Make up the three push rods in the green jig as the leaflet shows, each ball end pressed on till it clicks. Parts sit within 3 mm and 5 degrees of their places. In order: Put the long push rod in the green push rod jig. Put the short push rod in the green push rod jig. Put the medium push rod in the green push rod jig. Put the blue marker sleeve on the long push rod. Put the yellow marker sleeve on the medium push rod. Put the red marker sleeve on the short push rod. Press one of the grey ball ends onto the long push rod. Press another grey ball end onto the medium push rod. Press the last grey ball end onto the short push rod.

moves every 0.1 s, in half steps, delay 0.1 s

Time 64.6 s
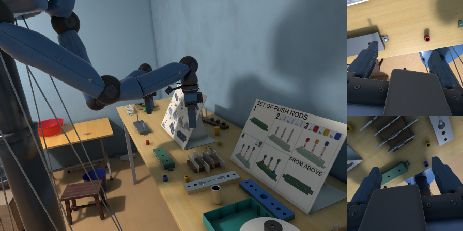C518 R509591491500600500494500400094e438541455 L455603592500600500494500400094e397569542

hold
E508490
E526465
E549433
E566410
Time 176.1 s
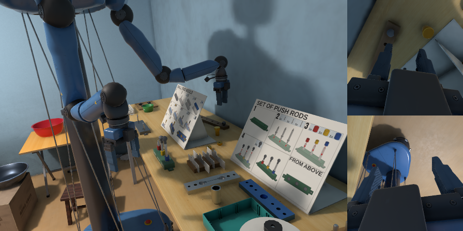C518 R449599433500600500446500416094e395564488 L559605596500600499432499426046e480552590

L508564533
L505568523
L502568514
L501564506
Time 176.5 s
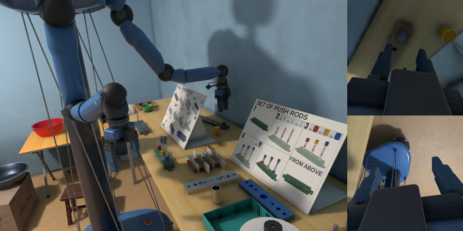C518 R449600433500600500446500416094e395564488 L561621605499600500432499426046e484550593

L502550502
L500532500
L500516498
hold
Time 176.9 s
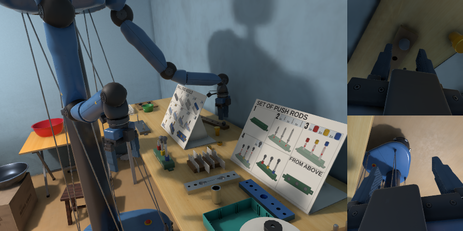C518 R449600433500600500446500416094e395564488 L561630606500600500432500426046e486548594

L500498500
hold
L500502500
L500520502500494500500
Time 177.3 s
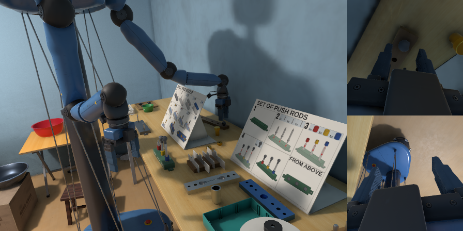C518 R449600433500600500446500416094e395564488 L561631606500600500432500426046e486548594

L502536504500490500495
L502540504
L500534502500498500500
L498518500
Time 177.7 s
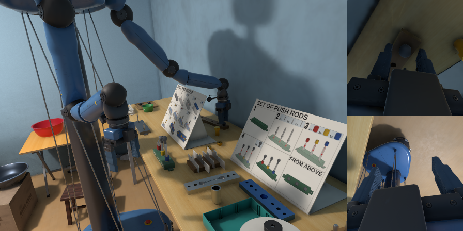C518 R449600433500600500446500416094e395564488 L562638606500600500436500423046e491544595

L500504500
L498500500500500500495
hold
L500500500500500500495
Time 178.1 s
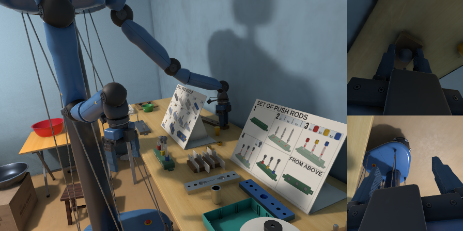C518 R449600433500600500446500416094e395564488 L561640606500600500436500423036e492544595

hold
L502500500500500500495
L500498500
L500498500500500500495
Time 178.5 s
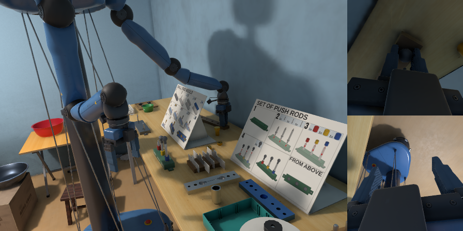C518 R449600433500600500446500416094e395564488 L562640606500600500436500423026e492544595

hold
L500500500500500500495
hold
hold
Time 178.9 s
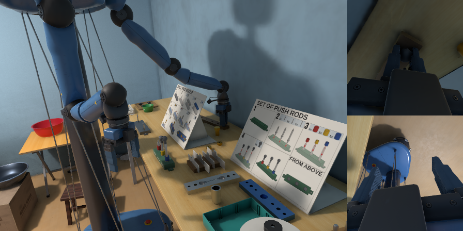C518 R449600433500600500446500416094e395564488 L562640606500600500436500423020e492544595

hold
L498500500500500498495
hold
hold
L500500500
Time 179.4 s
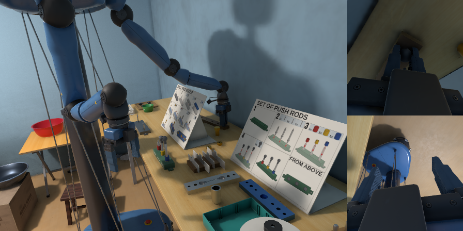C518 R449600433500600500446500416094e395564488 L562640606501600500436500423020e491545595

hold
hold
L500478500500500500490
L500454500
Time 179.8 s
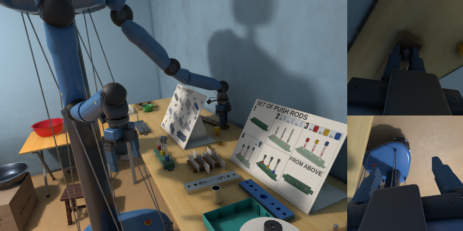C518 R449600433500600500446500416094e395564488 L562640606500600500436500423020e491544595

L500430498
L501412492500504502500
L501420474500506502500
L504440450500506502500
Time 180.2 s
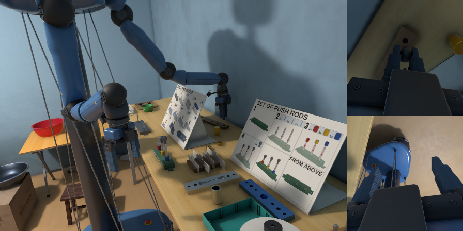C518 R449600433500600500446500416094e395564488 L562625605500600500435500424019e484549594

L509466423500506502500
L513488403500508502500
L513498393500510500500
L513498393500510500500
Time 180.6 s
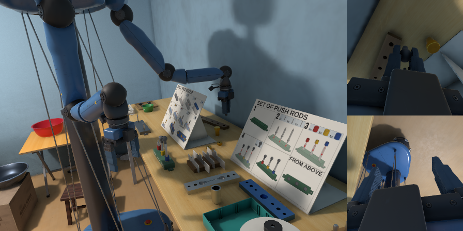C518 R449600433500600500446500416094e395564488 L564617590499600500431500427019e485549587

L511500393500508500500
L513498393498508500500
L508498394498510500500
L504498394498510500500
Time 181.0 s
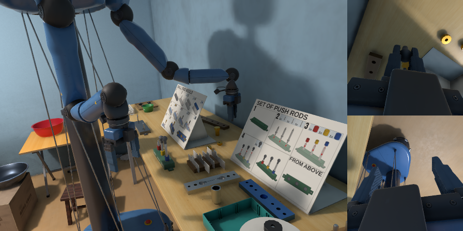C518 R449600433500600500446500416094e395564488 L567617565499600501426500432019e489546578

L488500396500508500500
L474500400500508498500
L463500419498508500500
L461498441498506500500
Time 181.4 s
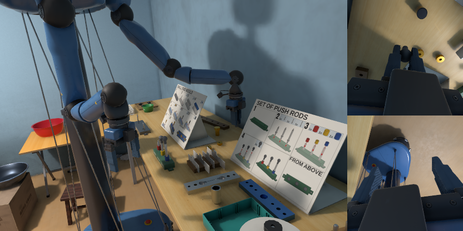C518 R449600433500600500446500416094e395564488 L565617542500600501422500438019e491542567

L464498460
L467500470500502500500
L455500469500504502500
L434500462500506502500
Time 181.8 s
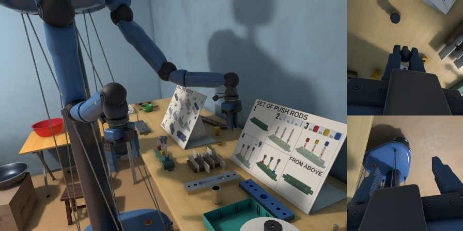C518 R448600433500600500446500416094e395564488 L557617532500600500420500440019e485546564

L413500468500508500500
L399498482500510500500
L391498499500510500500
L392500513500510500500
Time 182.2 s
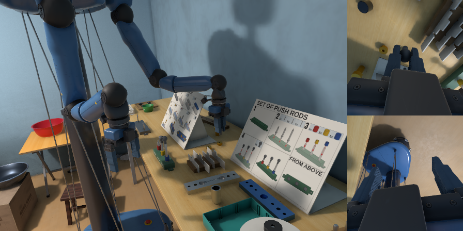C518 R449600433500600500446500416094e395564488 L540617525500600500416500445019e471554565

L393502522500510502500
L395502522500510502500
L395500522500510502500
L395500520500510502500
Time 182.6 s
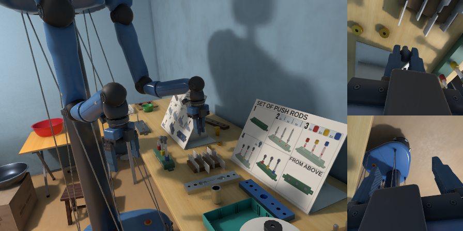C518 R449600433500600500446500416094e395564488 L513617528500600500412500453019e446563578

L393500520500510502500
L393500520500510500500
L393500522500510500500
L395500520500510502500
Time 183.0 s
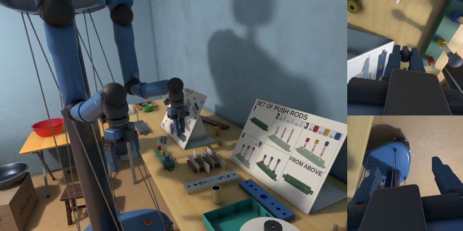C518 R449600433500600500446500416094e395564488 L492617532500600500409500459019e434564587

L405500519500510502500
L419502517500508502500
L444508510
L471512505500502502500
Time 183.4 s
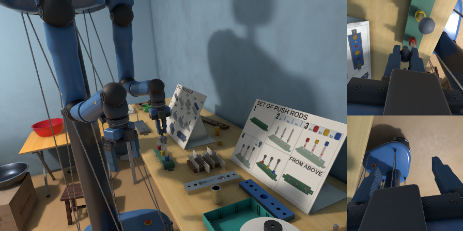C518 R448600433500600500446500416094e395564488 L471616536500600500406500465019e425562601

L488508501
hold
L500500500
hold
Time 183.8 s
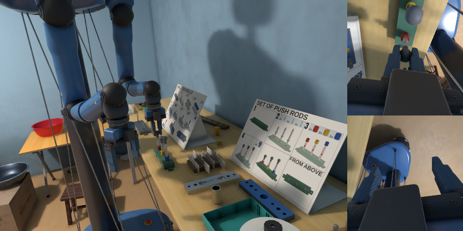C518 R449600433500600500446500416094e395564488 L466618536499600500406500466020e425561604

L500502500
L500510502
L498520502
L498522502
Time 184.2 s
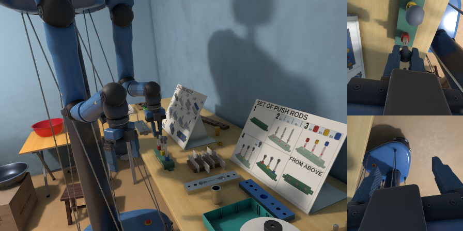C518 R449600433500600500446500416094e395564488 L466621536499600500406499466021e424561604

L500520500500502498500
L500520500
L500518500
L500516500
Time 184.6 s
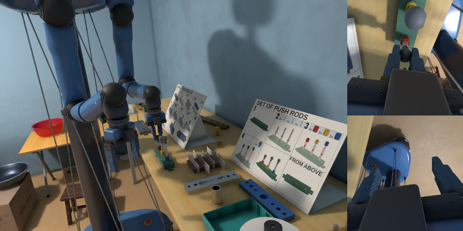C518 R449599433500600500446500416094e395564488 L466624536500600500406500467021e425561604

L500520502
L502520502
hold
hold
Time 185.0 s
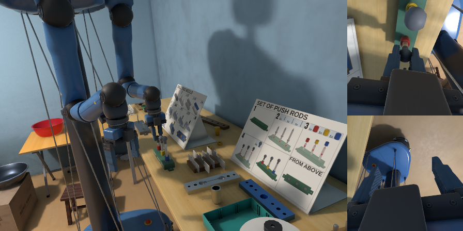C518 R448599433500600500446500416094e395563488 L466625536500600500406500467021e425561604

L500514502
L500508502
L500504502
L500502502500500500525
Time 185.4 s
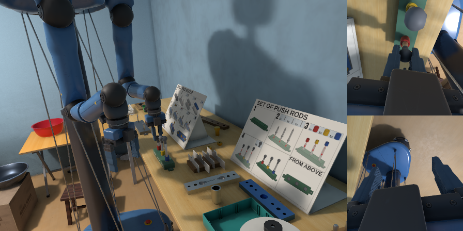C518 R448600433500600500446500416094e395564488 L466625536500600500406500467021e425561604

hold
L500500500
L500500500
hold
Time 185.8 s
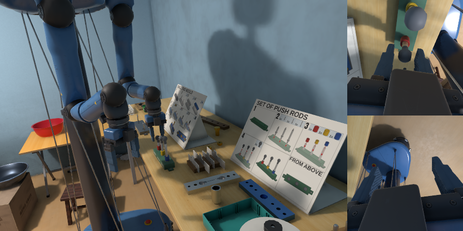C518 R448600433500600500446500416094e395564488 L466625536500600500406500467045e425561604

hold
L500496500
L500480500
L500460500
L500438502
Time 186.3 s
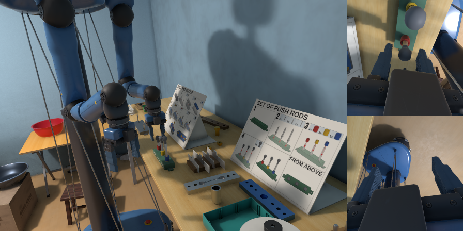C518 R449599433500600500446500416094e395564488 L466623536500600500406500467046e424561604

L502422502
L509418509
L518424522
L533448542
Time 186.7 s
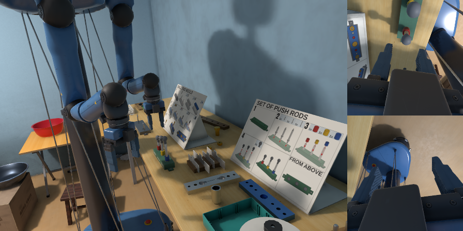C518 R449600433500600500446500416094e395564488 L467607537500600500406500467046e424561604

L549472562
L558488575
L559498579
L560502575
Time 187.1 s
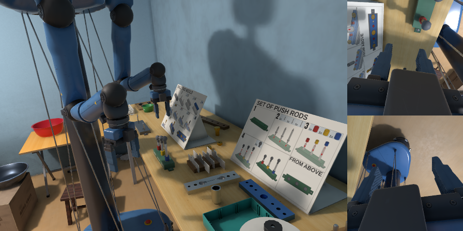C518 R449600433500600500446500416094e395564488 L477599550500600500406500467046e419561601

L555502567
L540500551
L526500533
L512500516
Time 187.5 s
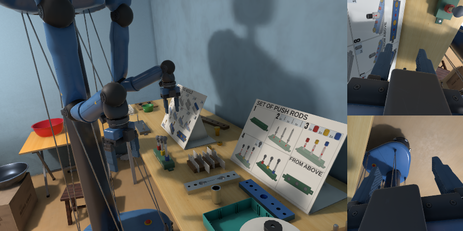C518 R449600433500600500446500416094e395564488 L488599565500600500406500467046e416561593

L504500504
L500500502500500500500
hold
hold
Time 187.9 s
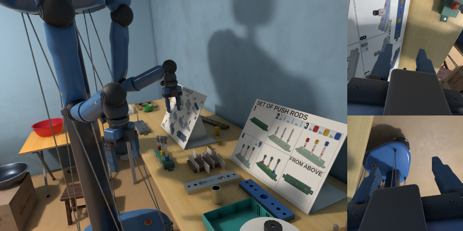C518 R449600433500600500446500416094e395564488 L489599567500600500406500467046e416561593

hold
hold
hold
hold
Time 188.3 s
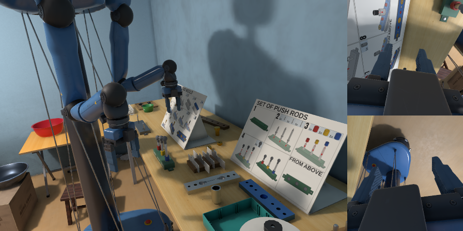C518 R449600433500600500446500416094e395564488 L489599567500600500406500467046e416561593

hold
hold
hold
hold
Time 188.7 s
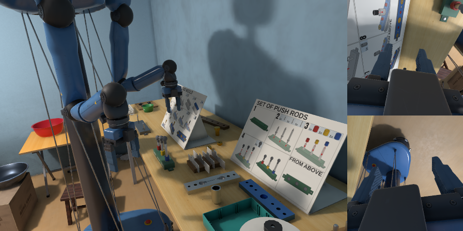C518 R449600433500600500446500416094e395564488 L489599567500600500406500467046e416561593

done
